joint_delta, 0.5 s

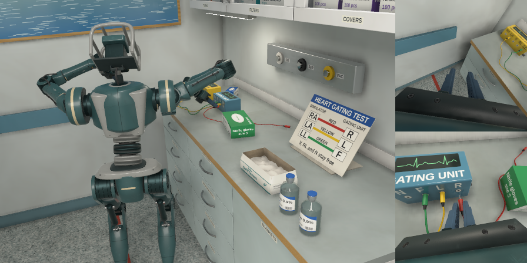R joints -27 113 16 128 -115 100 120, 343 -479 60, 4 -72 -69, -95 -24 19, 11. L joints 101 40 -74 114 -109 77 51, 510 73 223, 66 -31 -68, -43 -90 0, 28. Torso joints 320. Base. Camera -1596 -229 722, 92 -7 -39, -10 -99 -6

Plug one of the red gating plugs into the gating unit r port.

R505494497492500498493490 B500500500
